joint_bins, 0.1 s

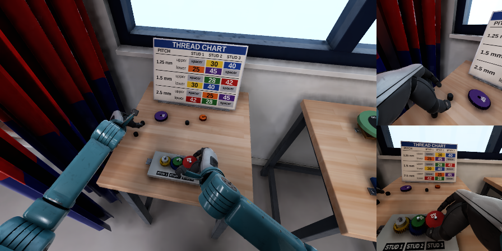R joints 12 14 -48 118 -26 -75 101, 440 -36 803, 36 49 -79, 81 -59 0, 32, tips 15 14 124, 15 77 125, 7 45 63. L joints 32 18 -32 86 -6 -56 97, 637 173 799, 47 -45 -76, -69 -72 0, 25, tips 15 -19 124, 15 -75 125, 6 -43 74. Torso joints 280. Base. Head -4 50. Camera 156 -5 1331, 64 -4 -77, -7 -100 0

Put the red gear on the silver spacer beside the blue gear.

128 128 128 127 128 129 129 46 128 128 128 128 128 128 128 128 128 128 128 128 128 128 128 128 66 128 128 128 128 128 128 128 128 128 128 128 128 128 128 128
